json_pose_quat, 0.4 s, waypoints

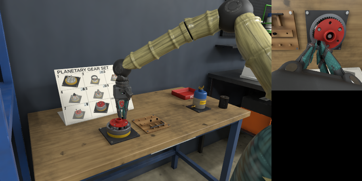R 778 -64 79, -1 1 -100, 36 93 0, 11. Base. Camera 66 376 473, 77 -56 -31, -58 -81 3
{"arm": {"position": [0.778, -0.064, 0.079], "rotation": [0.005, -0.183, -0.983, -0.002], "gripper": 0.011}, "base": [0.000, 0.000, 0.000]}

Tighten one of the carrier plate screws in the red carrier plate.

{"arm": {"position": [0.767, -0.074, 0.080], "rotation": [0.001, -0.526, -0.850, 0.000], "gripper": 0.000}}
